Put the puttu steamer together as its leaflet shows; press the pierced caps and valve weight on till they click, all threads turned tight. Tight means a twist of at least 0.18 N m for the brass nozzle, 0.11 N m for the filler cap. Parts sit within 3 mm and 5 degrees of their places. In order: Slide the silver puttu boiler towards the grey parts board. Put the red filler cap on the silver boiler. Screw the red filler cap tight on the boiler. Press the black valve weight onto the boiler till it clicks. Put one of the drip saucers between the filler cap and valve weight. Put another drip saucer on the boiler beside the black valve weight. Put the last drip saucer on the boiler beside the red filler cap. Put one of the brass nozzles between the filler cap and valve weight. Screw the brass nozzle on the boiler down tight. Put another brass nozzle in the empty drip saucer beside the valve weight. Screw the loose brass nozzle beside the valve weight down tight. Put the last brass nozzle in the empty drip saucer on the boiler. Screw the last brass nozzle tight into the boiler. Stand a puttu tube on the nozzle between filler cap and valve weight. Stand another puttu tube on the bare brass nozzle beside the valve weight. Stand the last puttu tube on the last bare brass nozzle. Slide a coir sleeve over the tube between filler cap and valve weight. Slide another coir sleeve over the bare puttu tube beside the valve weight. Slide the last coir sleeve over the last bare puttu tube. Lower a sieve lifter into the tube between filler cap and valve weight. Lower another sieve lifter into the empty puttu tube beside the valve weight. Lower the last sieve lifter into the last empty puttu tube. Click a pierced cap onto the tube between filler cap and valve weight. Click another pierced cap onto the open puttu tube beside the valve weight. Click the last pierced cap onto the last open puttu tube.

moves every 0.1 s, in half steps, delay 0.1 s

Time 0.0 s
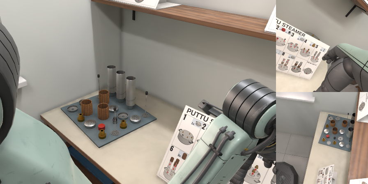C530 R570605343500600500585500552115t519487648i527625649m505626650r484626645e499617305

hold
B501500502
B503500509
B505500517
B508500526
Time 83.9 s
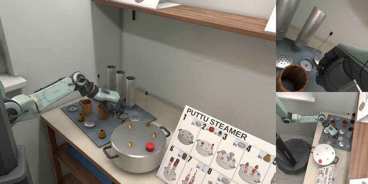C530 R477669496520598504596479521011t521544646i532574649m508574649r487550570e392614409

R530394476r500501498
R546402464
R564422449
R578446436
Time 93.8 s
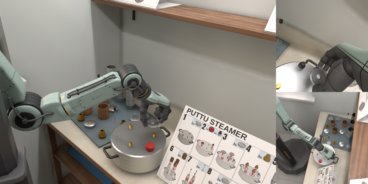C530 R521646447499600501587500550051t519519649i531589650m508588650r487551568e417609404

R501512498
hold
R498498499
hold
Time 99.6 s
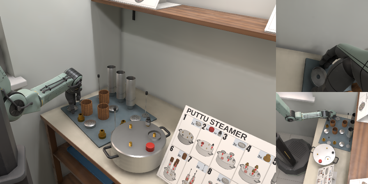C530 R416681523500600500473500596069t519512649i530600650m508600650r487549580e394612418

R499506497
hold
Rt501500500
Rt501501500i500498500m500499500
R499506497500498500500t501505500i500495500m500495500
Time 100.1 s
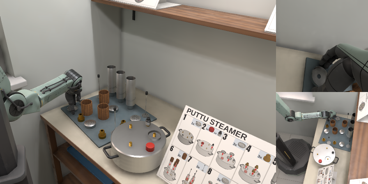C530 R416682523500600500473500596069t519512649i530600650m508600650r487549580e394612418

Rt500509500i500491500m500491500
R500506500t500511500i500490500m500489500
Rt500505500i500499500m500499500r500500499
Rt501509499i500497499m500499499r500500497
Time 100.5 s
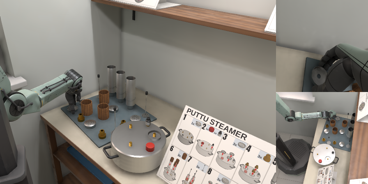C530 R416682523500600500473500596055t519517649i530591650m508591650r487549580e394612418

R498506499t501512499i500497500m500498499r500500496
Ri500496500
R498502499i500495500m500496500r500500497
R498486499500502500500t500510499m500495500r500500497
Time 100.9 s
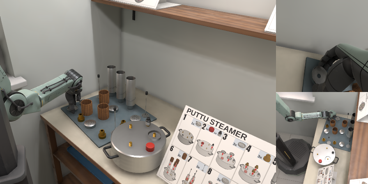C530 R416682523500600500473500596052t520520649i531591650m508592649r487549576e394612418

R498462499i500494499m500494499r500500497
R500430500t500510499r500501497
R504408498t501510499r500501497
R520398486
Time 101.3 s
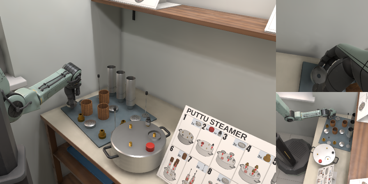C530 R416671523500600501473500596051t519520649i531591650m509591650r487549572e393612417

R540398470r500501497
R566420448
R584446433
R594464425r500501498
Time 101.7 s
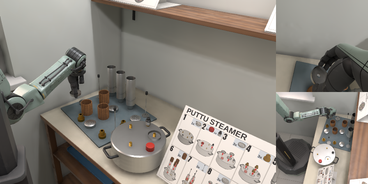C530 R427652515500600501473499596051t519520649i531590650m509591650r487550569e395613415

R599474423497502501500
R600478421
R600480421
R599480423
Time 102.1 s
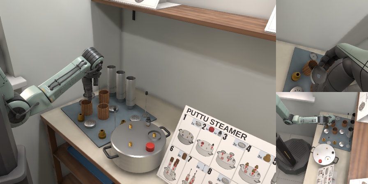C530 R448646497500600501474499597051t519520649i531590650m509591650r487551567e400612412

R599480423
R600478421
R598480420498502499500
R601482420
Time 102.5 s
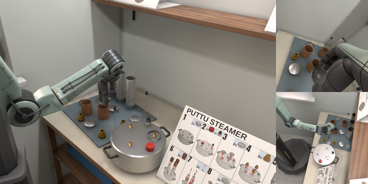C530 R470641480500600501474499597051t519520649i531590650m509591650r487551567e410610411

R598488420
R597504422
R589524429
R560548451
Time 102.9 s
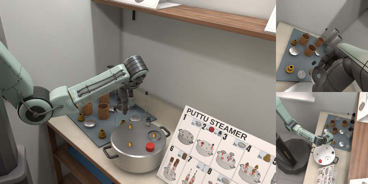C530 R491641463500600501475499597051t519520649i531590650m509591650r487551567e423606409

R529562477
R509542492
R501514498
hold
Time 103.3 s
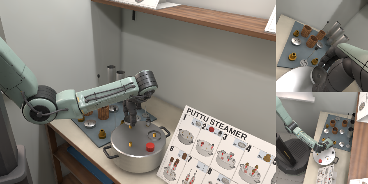C530 R498651458500600501475499597051t519520649i531590650m509591650r487551567e428604407

hold
R501504498
R502510497
R502514497
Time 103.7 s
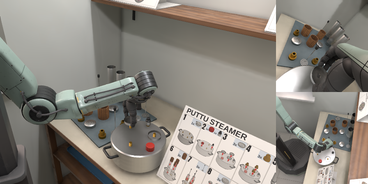C530 R498652458500600500475500597051t519520649i531590650m509591650r487551567e428604407

R500516500
R500516500
R498514499
R498514499
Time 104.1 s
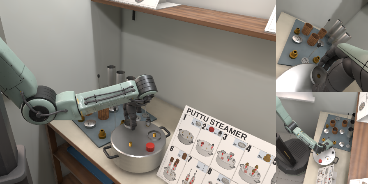C530 R498655458500600500475500597051t519520649i531590650m509591650r487551567e428604407

R500514500
R500514500
R500514500t502511499i499495500
hold
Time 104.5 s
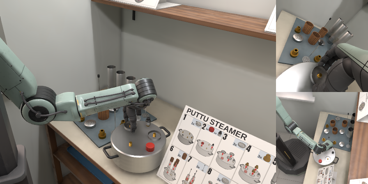C530 R498658458500600500475500597051t520520649i531590650m509591650r487551567e428604406

hold
hold
Rt500508499i499496499m500496499
Rt500503500i500498500m500499500
Rt500499500i500501500m500501500
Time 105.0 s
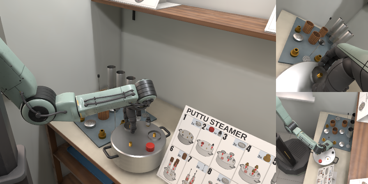C530 R498659458500600500475500597052t520520649i531591650m509591650r487551567e428604406

hold
Rt500499500i500501500m500501500
R500498500500498500500t500499500i500501500m500501500
R500484500t500497500i500503500m500503500
R500466500t500494500i500507500m500506500r500499504
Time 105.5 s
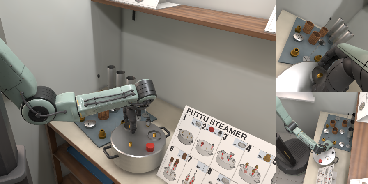C530 R498659458500600500474500597055t520518649i531593650m509593650r487551567e428604406

R498444499t500494500i500507500m500507500r500497507
R495428504t499496500r500498509
R477422528500506500500r500499507
R454430557500510500500r500500505
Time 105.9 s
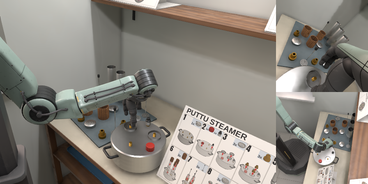C530 R498647458501600501474500597068t520513649i531600650m509599650r487549574e428604407

R432466579500514500500r500500503
R420500595499516502500r500500502
R416520599499516502500
R418526596502518501500
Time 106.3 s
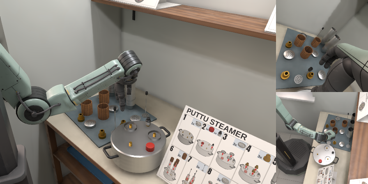C530 R484639474501600500484501599069t519512649i531600650m509600650r487549579e419607411

R418530596502520501500
R418530596502520501500
R417530597503520499500
R418532596503520499500
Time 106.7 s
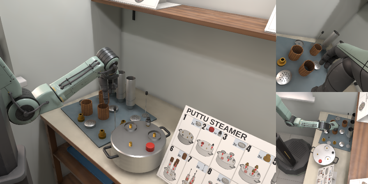C530 R466645496500600499499501600069t519512649i531600650m509600650r487549579e407610414

R419532597503520499500
R419532597503520499500
R418532596503518499500
R419536594503516499500
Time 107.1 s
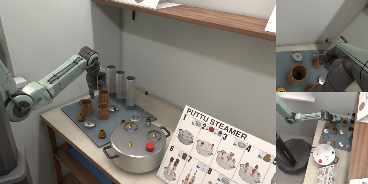C530 R448652517500600499514501599069t519512649i531600650m509600650r487549579e400611418

R423550590503516499500
R433566581503514499500
R455576555503510499500
R475576527503508499500
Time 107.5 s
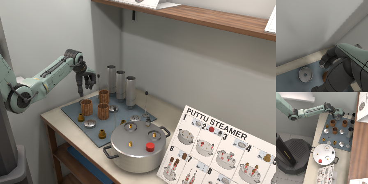C530 R431663537500600499526501597069t519512649i531600650m509600650r487549579e396609427

R491548508
R500516500
hold
hold
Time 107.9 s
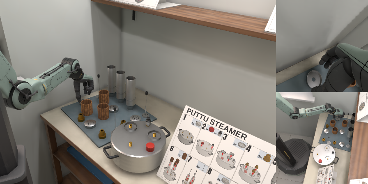C530 R428673541500600499530500596069t519512649i531600650m509600650r487549579e395608429

R500526500502500501500
R500550500
R499548497
R499530497
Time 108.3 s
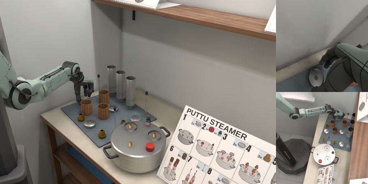C530 R428678540500600500529500596069t519512649i531600650m509600650r487549579e396608430

R500514500
R499506497
Rm499500500
hold
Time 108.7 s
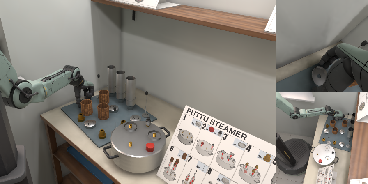C530 R428682540500600500530500596070t519512649i531600650m509600650r487549579e396608430

R500506500t500501499i500499499m499498500
R500506500500498500500t500505500i500496500m500495500
Rt500509500i500492500m500492500
Rt500512500i500490500m500489500
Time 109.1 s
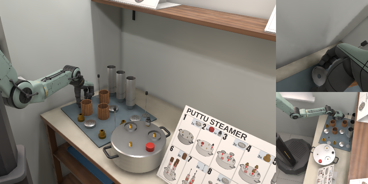C530 R428682541500600501529500596068t519512648i531599650m508599650r487549579e396608430

Ri500495500m500495500
Rt500504500i500495500m500496500
Rt500499500i500499500m501500500
Rt500503500i500498500m500498500
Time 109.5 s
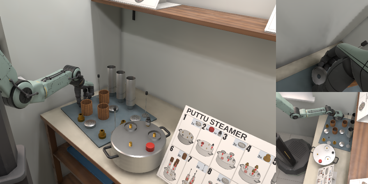C530 R428682540500600500529500596054t519518649i531591650m508590650r487549579e396608431

R501504498500502500500t501508499i500497499m500497499r500500497
R499486497t501511499i499496499m500496499
R499464497r500500496
R503432495t500511499i499494500m500494499r500500497
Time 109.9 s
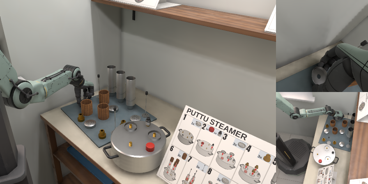C530 R428681540499600500530500596051t519519649i531589650m508589649r487549577e396608430

R510410483r500500497
R529410457t500510499r500500497
R546422427r500501497
R557440408
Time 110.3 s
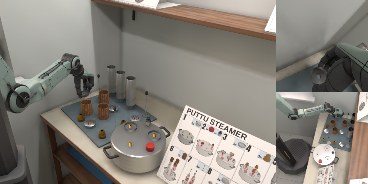C530 R431664536500600501530499596051t519519649i531589650m508589650r487549573e395610425

R565456399r500501497
R567466395
R567470395r500501497
R567472395
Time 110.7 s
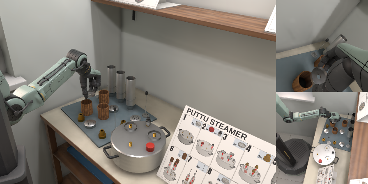C530 R445652514500600502529499596051t519519649i531589650m508589650r487550570e395613412

R568470394
R568470394
R567472395497502501500
R568472394
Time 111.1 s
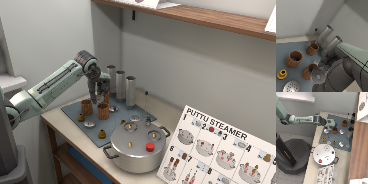C530 R459646491500600502529499596051t519519649i531589650m508589650r487551568e394614404

R568470394
R567470395
R568470394
R568470394
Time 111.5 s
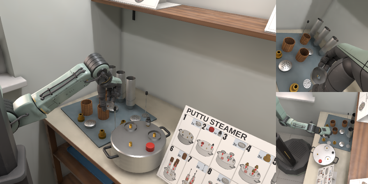C530 R474639468500600502530499595051t519519649i531589650m508589650r487551568e398614401

R569470395
R568478394
R567492395
R559528409
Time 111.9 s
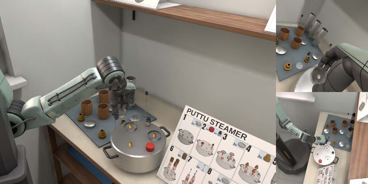C530 R489633445500600501530499595051t519519649i531589650m508589650r487551568e408612399

R544564431
R522582462
R506578490497502498500
R500548500
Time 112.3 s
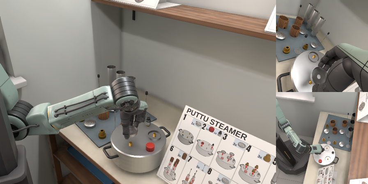C530 R498645430499600501530499595051t519519649i531588650m508589650r487551568e412611395

hold
hold
hold
R502506501502500501500
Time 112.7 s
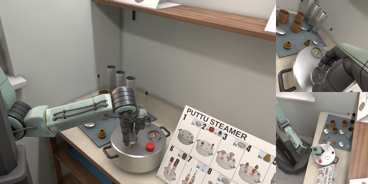C530 R498651430500600500531500595051t519519649i531589650m508589650r487551568e410612395

R503510502
R502514501502500501500
R500516500
R501516498
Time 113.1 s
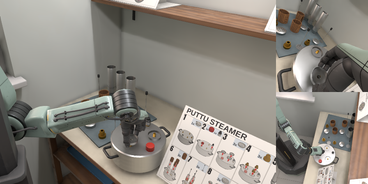C530 R499653430499600501531499595051t519519649i531589650m508589650r487551568e410612395

R501516498
R500514500
R500514500
R500514500
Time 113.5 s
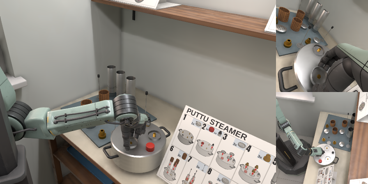C530 R499657430499600501531499595051t519519649i531589650m508589650r487551568e410612395

R498514499
R498508499
hold
hold
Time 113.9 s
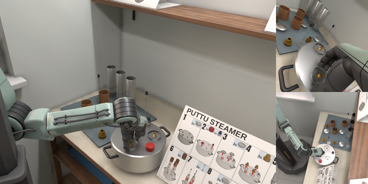C530 R499659430499600501531499595051t519519649i531589650m508589650r487551568e410612395

R500502500500498500500t500505500i500497500m500497500
Rt501500500i500500501m500499500
Rt500499500i500501500m500501500
hold
Rt499500500i500502500m500502500
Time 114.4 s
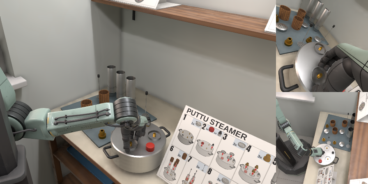C530 R499659430499600501530499595053t519517649i531589651m508590650r487551568e410612395

Rt500499500i500502500
R500494500t500495500i500506500m500506500r500500501
R500484500t500491500i500512499m500511500r500498505
R500474500500502500500t500494500r500497507
R500474500t500498500i500505500m500505500r500498508
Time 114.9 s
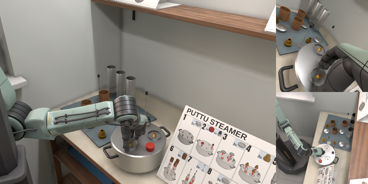C530 R499657430499600501530499595064t519513649i531596650m508596650r487550569e410612395

R500484500t500502500r500500506
R500494500i500499500r500500504
Rr500500503
hold
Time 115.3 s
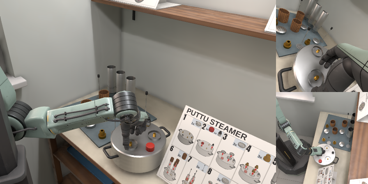C530 R499654430499600501531499595070t519512649i531600650m508601650r487548578e410612395

R499498506500498500500t500501500i500498500m500498500
R495480529500490500500t500505500i500495500m500495500
R490466559500480500500t500508500i500492500m500491500
R483476590500472500500t500511500i500490500m500490500
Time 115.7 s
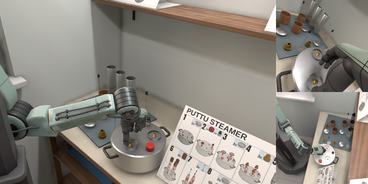C530 R498651434499600501526499597064t519514649i531597650m508598650r487548580e411611396

R479492610500464500500t500511500i500489500m500489500
R478498619500458500500t500510500i500490500m500495500
R478502619501456498500t500503500i500495500m500495500
R478508619503454499500t500503500i500497500m500496500
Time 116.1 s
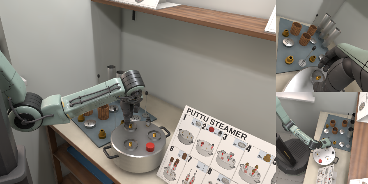C530 R494649458499600500497500600040t519527649i531584650m508587650r487548580e418609403

R477516616502456501500m500498500
R480534604502460501500t500506499i500497500m500497499r500500498
R483554590503464499500t500501500i500499500m500499500r500501500
R488568562503472499500t500501500r500500501
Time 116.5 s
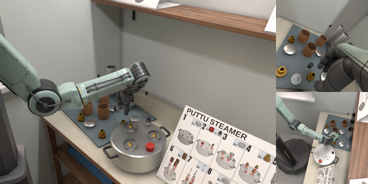C530 R489655482499600499465501594033t519530649i531582650m508583650r487548579e427603416

R494572531503482499500t500499500i500501500r500500501
R497550510503490499500
R500518500
R501502498
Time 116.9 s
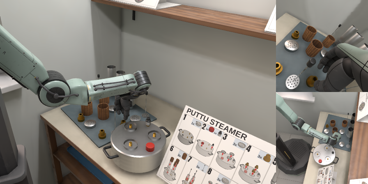C530 R488667489499600500454500589034t519530649i531582650m508583650r487548580e433598422

R499502497501502498500
hold
R500500500
hold
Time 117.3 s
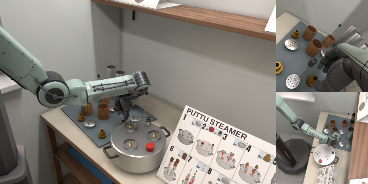C530 R488667489500600500454500589034t519530648i531583650m508583650r487548580e432598422

hold
R501528498
R501556498
R500552500
R502534501
